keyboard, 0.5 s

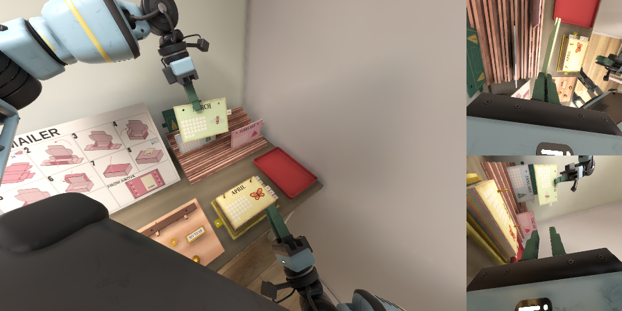R 98 394 169, -36 -24 90, 4 -97 -25, 22. L -109 237 422, 25 96 -15, 44 -25 -86, 3. Base. Head 22 47. Camera 515, 0 73 68, 100 0 0

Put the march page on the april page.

R> a6 r45 s9 i16 e9 j6 L> d73 f9 s76 k18 e8 l7 x3
